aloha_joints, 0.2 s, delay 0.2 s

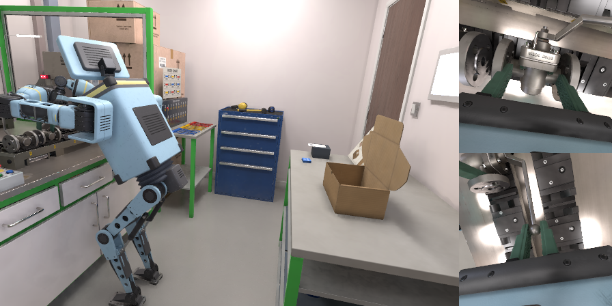R joints 125 28 -76 67 101 -94 -47, 626 -153 198, 1 32 -95, 100 -1 1, 17. L joints 126 14 -86 90 86 -93 76, 535 13 135, 17 0 -98, 0 -100 0, 73. Torso joints 364. Base. Camera -783 1272 485, 19 -95 -26, -97 -21 6
[2.192, 0.243, -1.498, 1.576, 1.493, -1.626, 1.324, 0.67, 2.179, 0.492, -1.321, 1.175, 1.771, -1.644, -0.828, 0.16, 0.364, 0.000, 0.000, 0.000]

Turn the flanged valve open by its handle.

[2.191, 0.239, -1.496, 1.568, 1.498, -1.627, 1.325, 1.00, 2.121, 0.536, -1.407, 1.245, 1.700, -1.597, -0.838, 0.07, 0.364, 0.000, 0.000, 0.000]
